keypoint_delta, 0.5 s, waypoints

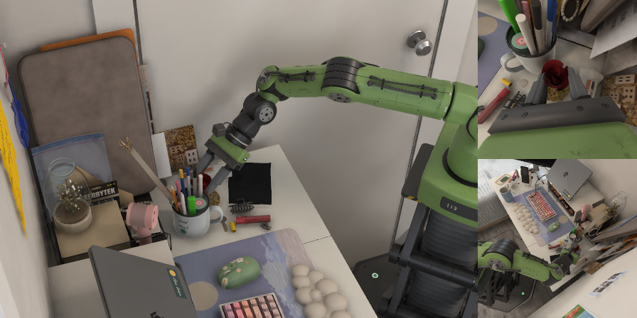R -84 1404 1310, -61 64 -47, -72 -20 66, 41. Camera 1467, 0 71 70, 100 0 0

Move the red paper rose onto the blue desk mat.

R569460471499499501505501495
